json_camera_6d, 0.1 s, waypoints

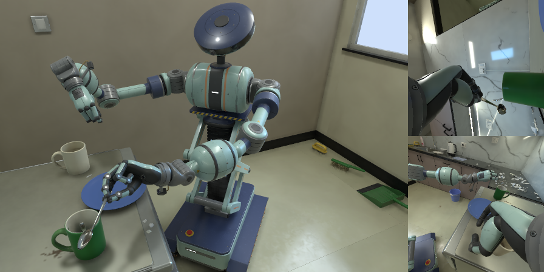R -375 -58 1013, 32 72 62, 40 49 -78, 11, tips 17 29 106, 17 66 108, 6 43 74, -10 40 66. L -221 142 652, -37 51 -78, 73 67 9, 0, tips 15 -42 124, 24 -50 125, 6 -52 125, -10 -44 55. Camera 586, 0 -88 -48
{"right": {"position": [-0.375, -0.058, 1.013], "rotation": [0.862, -0.489, 0.130, 0.395, 0.489, -0.778], "gripper": 0.011, "thumb": [0.017, 0.029, 0.106], "index": [0.017, 0.066, 0.108], "middle": [0.006, 0.043, 0.074], "ring": [-0.010, 0.040, 0.066]}, "left": {"position": [-0.221, 0.142, 0.652], "rotation": [-0.569, 0.538, 0.622, 0.735, 0.672, 0.090], "gripper": 0.000, "thumb": [0.015, -0.042, 0.124], "index": [0.024, -0.050, 0.125], "middle": [0.006, -0.052, 0.125], "ring": [-0.010, -0.044, 0.055]}}

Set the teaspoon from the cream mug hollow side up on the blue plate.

{"right": {"position": [-0.375, -0.058, 1.013], "rotation": [0.862, -0.490, 0.131, 0.395, 0.489, -0.778], "gripper": 0.011, "thumb": [0.017, 0.029, 0.106], "index": [0.018, 0.065, 0.108], "middle": [0.006, 0.043, 0.074], "ring": [-0.010, 0.040, 0.066]}, "left": {"position": [-0.229, 0.143, 0.653], "rotation": [-0.578, 0.545, 0.607, 0.727, 0.682, 0.078], "gripper": 0.000, "thumb": [0.016, -0.051, 0.120], "index": [0.022, -0.044, 0.123], "middle": [0.006, -0.048, 0.123], "ring": [-0.010, -0.043, 0.056]}}
